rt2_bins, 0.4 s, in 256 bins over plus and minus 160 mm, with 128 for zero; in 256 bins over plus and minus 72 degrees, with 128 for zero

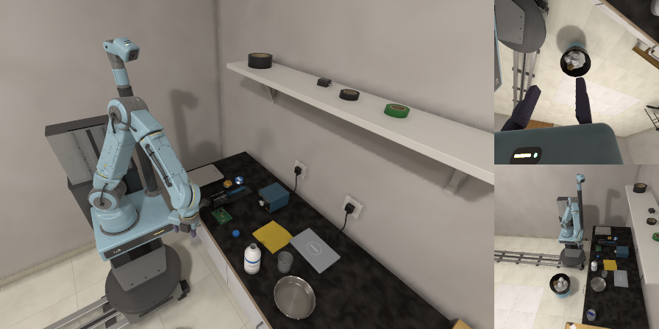R 405 222 198, 0 0 -100, 77 64 0, 59. Camera 966 73 919, -67 46 -59, 55 83 2

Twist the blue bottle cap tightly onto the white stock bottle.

0 111 183 108 128 128 209 57
